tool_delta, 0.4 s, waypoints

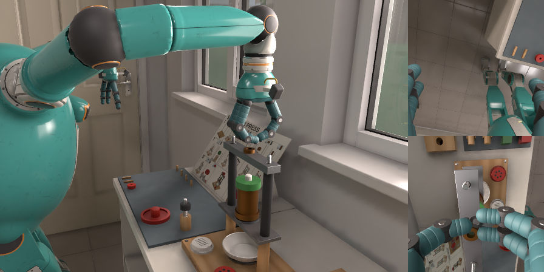R 111 198 678, 2 100 1, -92 3 -40, 5, tips 0 -13 130, 12 9 131, -12 9 130. L -374 234 1345, 0 100 0, 57 0 -82, 126, tips 0 75 145, 12 -74 147, -12 -74 147. Base. Camera 521, 0 27 96, 100 -1 0

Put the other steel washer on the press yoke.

R506497499500501500495t500504497i500498499m500497498 B500500500
